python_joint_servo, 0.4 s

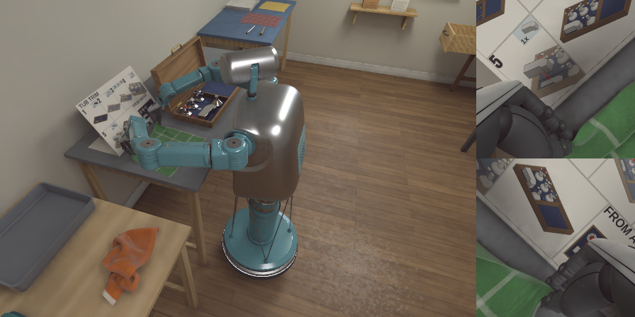R joints 100 25 -101 74 63 -60 60, 664 -141 851, -9 0 -100, 100 -1 -9, 0, tips 14 40 125, 24 49 125, 6 50 126. L joints 99 21 -100 72 63 -60 61, 664 114 851, -9 0 -100, -100 0 9, 0, tips 14 -34 124, 24 -45 124, 6 -48 126. Torso joints 226. Base. Camera -146 954 1824, 22 -69 -69, -95 -31 1
right.servo_j([1.738, 0.437, -1.757, 1.296, 1.106, -1.041, 1.047])
right.gripper.move(0.000)
right.move_thumb(0.014, 0.040, 0.125)
right.move_index(0.024, 0.049, 0.125)
right.move_middle(0.006, 0.050, 0.126)
left.servo_j([1.734, 0.370, -1.752, 1.260, 1.103, -1.055, 1.063])
left.gripper.move(0.000)
left.move_thumb(0.014, -0.034, 0.124)
left.move_index(0.024, -0.045, 0.124)
left.move_middle(0.006, -0.048, 0.126)
torso.move(0.226)
base.move(0.000, 0.000, 0.000)

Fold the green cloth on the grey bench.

right.servo_j([1.720, 0.414, -1.754, 1.241, 1.097, -1.014, 1.027])
right.move_thumb(0.016, 0.057, 0.119)
right.move_index(0.022, 0.041, 0.122)
right.move_middle(0.006, 0.042, 0.121)
left.servo_j([1.716, 0.351, -1.749, 1.208, 1.092, -1.023, 1.045])
left.move_thumb(0.017, -0.047, 0.120)
left.move_index(0.022, -0.042, 0.123)
left.move_middle(0.005, -0.041, 0.122)
